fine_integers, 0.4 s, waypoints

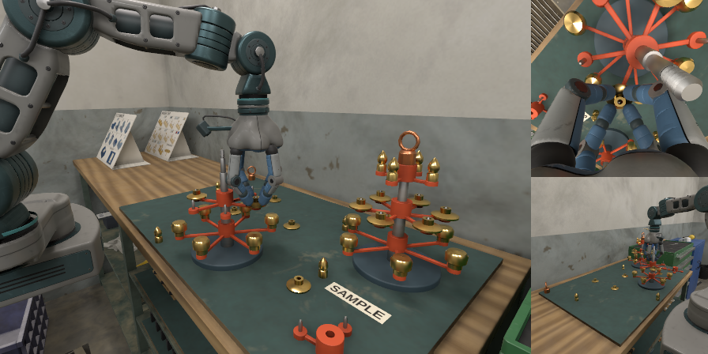R 419 -298 152, 1 0 -100, 100 9 1, 22, tips 0 -21 157, 21 0 157, 0 20 158, -20 0 157. Base. Camera 87 -739 339, 61 75 -26, 78 -63 -1
41876,-29828,15163,21166,23092,46,2241,0,-2105,15741,2051,0,15696,0,2036,15761,-1982,0,15731,0,0,0

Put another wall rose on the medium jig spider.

41469,-32045,16804,20706,23500,-35,1540,0,-1846,15635,1764,0,15607,0,1549,15563,-1582,0,15531,1,-1,-3
